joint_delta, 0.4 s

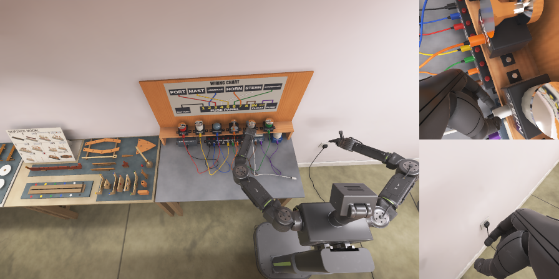R joints 104 52 -122 100 59 -55 148, 613 -271 180, 43 47 -77, 34 -87 -35, 12, tips 12 22 105, 13 57 105, 6 37 62, -8 33 55, -18 33 50. L joints 79 39 -83 62 75 -62 135, 708 269 168, 52 -59 -61, 0 -72 70, 8, tips 11 -26 103, 13 -55 105, 5 -38 53, -9 -35 48, -19 -35 44. Torso joints 753. Base. Camera -113 492 1538, 50 5 -87, -2 -100 -6

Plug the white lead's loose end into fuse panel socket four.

R501500500499502500499499t500500500i500500500m500500500r500500500l500500500 L537619428764372481547504t501503501i500498500m500501506r500501507l501501505 T499 B500500500
